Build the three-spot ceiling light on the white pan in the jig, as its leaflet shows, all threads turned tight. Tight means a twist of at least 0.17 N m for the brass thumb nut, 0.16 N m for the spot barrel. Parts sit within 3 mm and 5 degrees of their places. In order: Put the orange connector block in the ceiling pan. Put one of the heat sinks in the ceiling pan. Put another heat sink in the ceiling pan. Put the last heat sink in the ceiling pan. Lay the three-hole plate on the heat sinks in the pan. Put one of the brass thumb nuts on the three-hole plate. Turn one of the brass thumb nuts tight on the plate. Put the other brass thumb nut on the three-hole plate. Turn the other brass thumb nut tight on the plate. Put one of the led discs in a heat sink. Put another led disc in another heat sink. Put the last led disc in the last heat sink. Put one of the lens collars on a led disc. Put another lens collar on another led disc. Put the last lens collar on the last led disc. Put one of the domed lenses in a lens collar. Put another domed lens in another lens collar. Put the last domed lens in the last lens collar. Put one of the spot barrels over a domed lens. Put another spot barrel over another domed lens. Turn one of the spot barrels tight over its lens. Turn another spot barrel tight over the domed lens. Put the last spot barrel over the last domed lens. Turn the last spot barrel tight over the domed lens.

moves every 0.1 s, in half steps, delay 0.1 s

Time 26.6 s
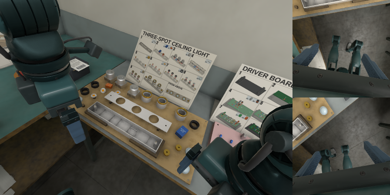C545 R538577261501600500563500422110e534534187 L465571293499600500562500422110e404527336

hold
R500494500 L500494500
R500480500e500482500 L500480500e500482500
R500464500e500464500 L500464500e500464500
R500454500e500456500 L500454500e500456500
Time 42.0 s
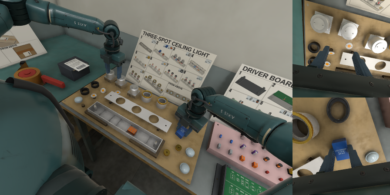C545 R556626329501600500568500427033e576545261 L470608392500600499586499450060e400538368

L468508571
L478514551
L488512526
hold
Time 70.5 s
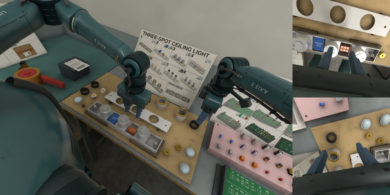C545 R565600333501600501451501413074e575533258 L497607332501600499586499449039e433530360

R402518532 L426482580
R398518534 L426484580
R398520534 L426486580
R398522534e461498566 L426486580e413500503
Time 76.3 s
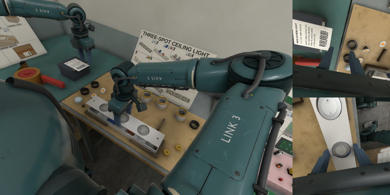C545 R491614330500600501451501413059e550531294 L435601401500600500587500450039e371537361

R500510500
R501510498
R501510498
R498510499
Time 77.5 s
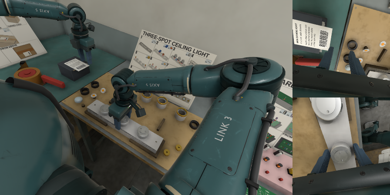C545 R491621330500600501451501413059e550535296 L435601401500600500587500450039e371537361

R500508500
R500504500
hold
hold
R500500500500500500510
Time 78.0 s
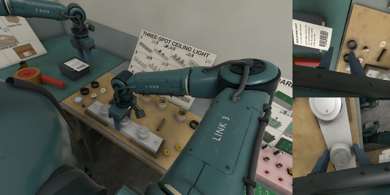C545 R491622330501600501451501413059e549536296 L435601401500600500587500450039e371537361

R500500500500500500509
hold
hold
R500486500
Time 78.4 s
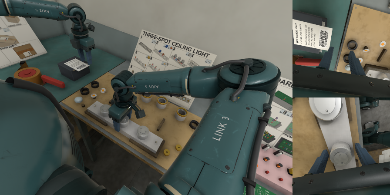C545 R491622330501600501451501413068e549536296 L435601401500600500587500450039e371537361

R500458500
R516442495500494500500
R545442483500482500500
R571456475500472500471
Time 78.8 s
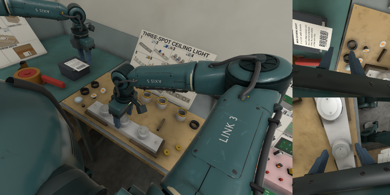C545 R492615330501600501452501412068e551532293 L435601401500600500587500450039e371537361

R583478472500466500500e558488431
R586498471500464500500e557500430
R583504472500462500500e550508432
R579506471498462499500
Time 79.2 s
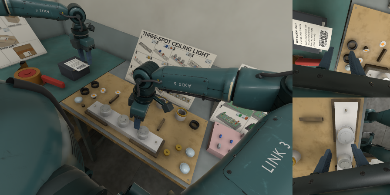C545 R512609323500600502479502402042e567530275 L435601401500600500587500450039e371536361

R577508473498462499500
R579512474498462499500
R580516472500462500500
R582520473500462500500
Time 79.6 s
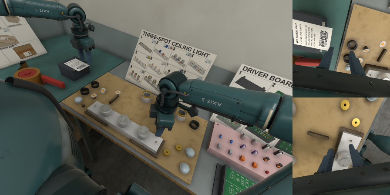C545 R529611317500600501508501400039e575534259 L435601401500600500587500450039e371536361

R583526472500462500500e522518434
R576534474498466499500
R559540481500472497500
R536534489501482498500
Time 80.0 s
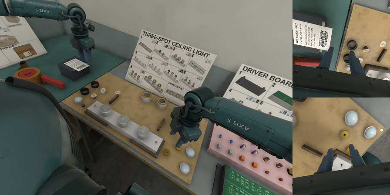C545 R545616312500600501531501405039e578537249 L435601401500600500587500450039e371536361

R514516495
hold
hold
hold
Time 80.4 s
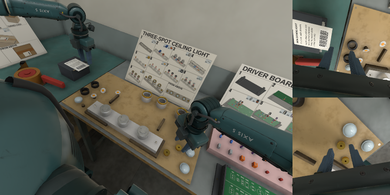C545 R549621310501600501539501408039e579540246 L435601401500600500587500450039e371536361

hold
R500516500
R500534500
R500536500
R500526500
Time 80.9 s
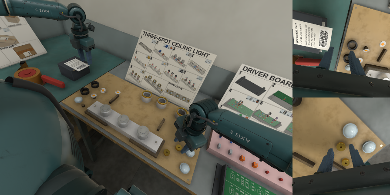C545 R549625310501600501539501408039e579541247 L435601401500600500587500450039e371536361

R500516500
hold
hold
R500500500500500500461
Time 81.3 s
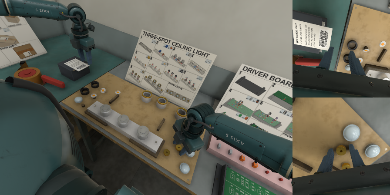C545 R549628311501600501539501408039e579543248 L435601401500600500587500450039e371536361

hold
hold
hold
hold
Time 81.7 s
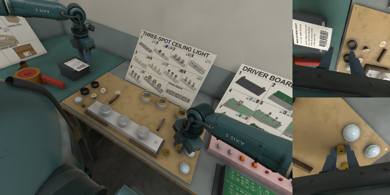C545 R549628311501600501539501408024e579543248 L435601401500600500587500450039e371536361

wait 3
R497476500500498500500
R492452501500496500500
R472438511500492500500
R449436522499488502500e487466535
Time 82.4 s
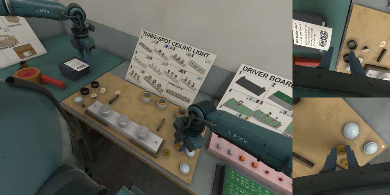C545 R548623311501600502540501408024e579541247 L435601401500600500587500450039e371536361

R430444530497486500500e481462556
R418456534498484499500e474466568
R411466539500482500500
R409474539500482500500
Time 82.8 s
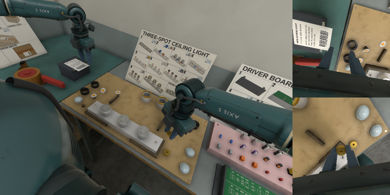C545 R534611317501600501550500413024e575533258 L435601401500600500587500450039e371537361

R409480539502482501500
R407484538502480501500
R407488538499480502500e445488578
R406492540499482502500e439490576
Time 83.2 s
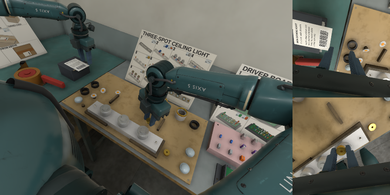C545 R513606325501600501562500421024e566530276 L435601401500600500587500450039e371537361

R405496541502480501500e434498573
R406498540502480501500e433506567
R407500541502480501500e429508562
R406506540502482501500e422510559
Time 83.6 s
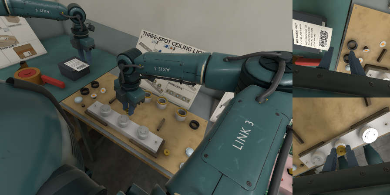C545 R492605334501600500573500432024e551530293 L435601401500600500587500450039e371537361

R406510540502482501500
R409514539500482500500
R410520538500484500500
R415526537502486501500
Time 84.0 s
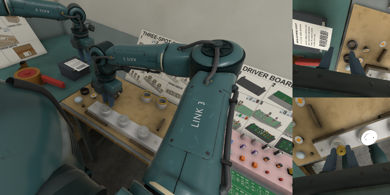C545 R472607343501600500582499442024e533533305 L435601401500600500587500450039e371537361

R436534530503488500500
R460538517503492500500
R481526509502496501500
hold
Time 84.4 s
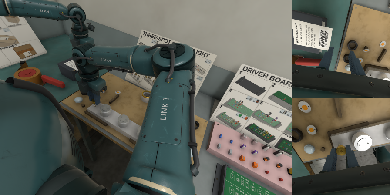C545 R457614349501600500587499450024e518540311 L435601401500600500587500450039e371537361

hold
hold
R502500501
R502504501
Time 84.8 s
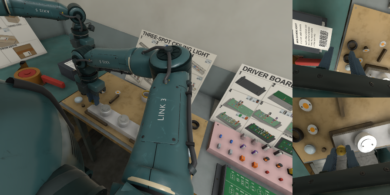C545 R456615349500600501587500450024e518541311 L435601401500600500587500450039e371537361

R502510501
R500512500
R500512500
R500510500
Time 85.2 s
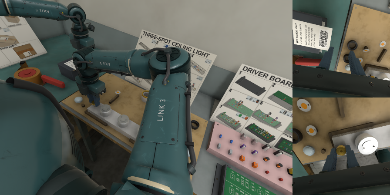C545 R456617350500600501587500450024e518542311 L435601401500600500587500450039e371537361

R500510500
R500510500
R500510500
R500506500
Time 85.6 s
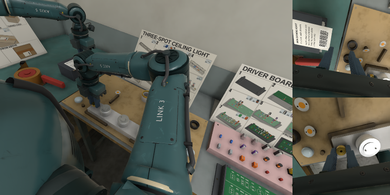C545 R456620350500600501587500450024e518543312 L435601401500600500587500450039e371537361

hold
hold
R500502500500500500510
R500502500500500500507
hold
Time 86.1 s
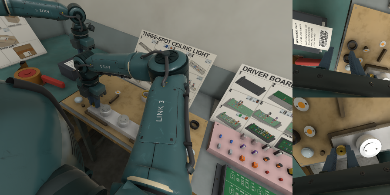C545 R456620350500600501587500450028e518543312 L435601401500600500587500450039e371537361

hold
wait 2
R501484498
R503458500500504500500
R507432498500510500509
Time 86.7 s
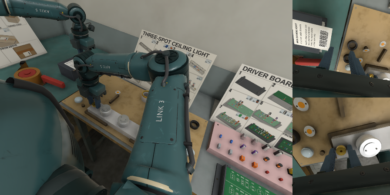C545 R456619350500600501587500450031e518543312 L435601401500600500587500450039e371537361

R512412494500516500500
R524404488500522500500e527438480 L507502488
R537406480498526499500 L517504463
R550412472498526499500 L526506437
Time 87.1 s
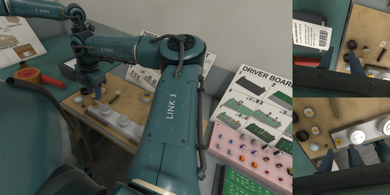C545 R459601348500600501580500441040e522532309 L435601400500600500586500450039e371537361

R561422465500528500500 L535508419e500490497
R570432460500530500500 L541512408
R578446455499530502500 L541514404497500500500
R584460453497530500500 L541514404
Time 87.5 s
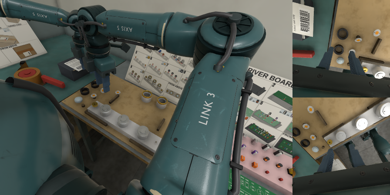C545 R472583340501600501566501425040e535521300 L442603383500600501587500450039e371535361

R588470451498532499500e573476432 L541516404
R590484449498532499500e572482426 L540520405
R594494447498532499500e571494424 L539526407
R595506449498532499500e571506421 L534532421
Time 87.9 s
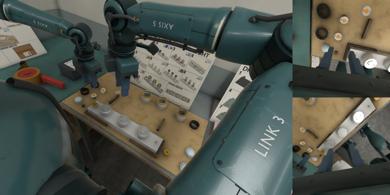C545 R491576330500600501546501411040e552516285 L451607362500600500587500450039e378534363

R591518451500532500500e564514420 L524536441
R588530451500534500500e559522420 L515530464
R583540452498532499500e553528422 L508514486
R581552455498530499500e546536427
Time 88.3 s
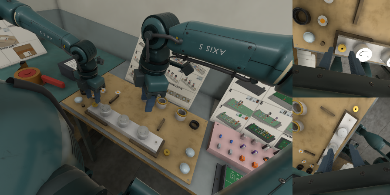C545 R514581317500600502519501402040e569521262 L457614348500600499587500450039e387535366

R574562458498530499500e540540433
R565572463500530500500e531542441
R555584469500528500500
R545592476498526499500
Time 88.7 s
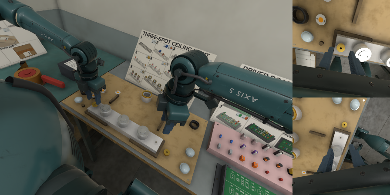C545 R528593309500600501499501400040e576528251 L457614348500600499587499450039e387535366

R533596482498524499500
R521592488500522500500
R510578493501518498500e505528504
R505554496501512498500e501516508
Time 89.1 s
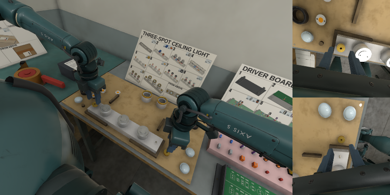C545 R536614305500600500480500402040e579538247 L457614348500600499587499450039e387535366

R503524500
hold
hold
hold
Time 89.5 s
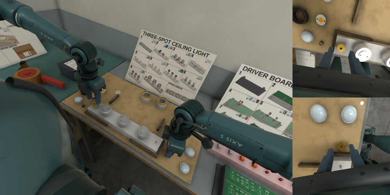C545 R537621305501600501475501403040e579540248 L457614348500600499587499450039e387535366

hold
R500516500 L500516500
R500532500 L499534502
R499534502 L499536502
R498526499 L500526500e508508503
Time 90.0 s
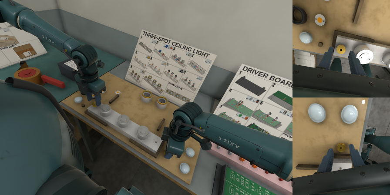C545 R537625305501600501475501403040e579542249 L457617348500600499587499450039e388537367

R500516500 L501514498e506502502
Le502500501
hold
hold
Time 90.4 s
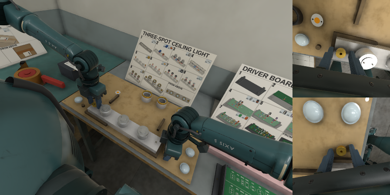C545 R537628305501600501475501403040e579544250 L457621348500600499586499450039e389538367

R501500498500500500461 L500502500500500500461
hold
R500500500
hold
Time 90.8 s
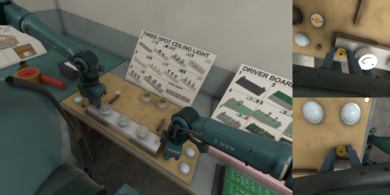C545 R537628305501600501475501403027e579544250 L457621348500600499586499450027e389538367

L500500500
hold
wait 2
R500480500500490500500
R499460502500476500500
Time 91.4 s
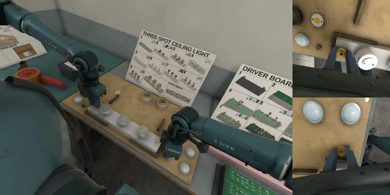C545 R537628305501600501476501403022e579544250 L457621348500600499587499450023e389538367

R496454502500458500500
R492460504500444500500
R488464506500438500500
R486468509500436500500e492480514
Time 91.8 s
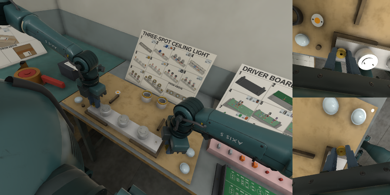C545 R535618305501600501511501401022e579540248 L457621348500600499587499450023e389538367

R482474511500436500500e491478518
R478478513500436500500
R474484515500438500500
R471494516497438500500
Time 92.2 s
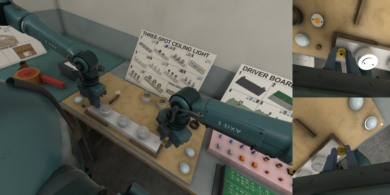C545 R531613308501600502557501418022e578536252 L457621348500600499587499450023e389539367

R473508517500438500500
R476520515500444500500
R486516509500466500500
R495504504
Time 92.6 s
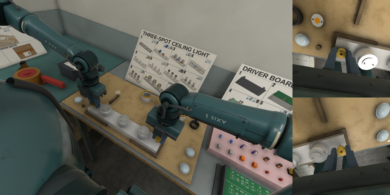C545 R525615311501600500586499449022e576537260 L457621348500600499587499450023e389539367

R500500500502498501500
R500500500
hold
hold
R500504500
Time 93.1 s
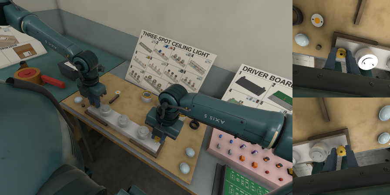C545 R525615312500600501587500451022e576537260 L457621348500600499587499450023e389539367

R500508500
R500512500e498500506
R500512500e498500506
R500510500e495500506
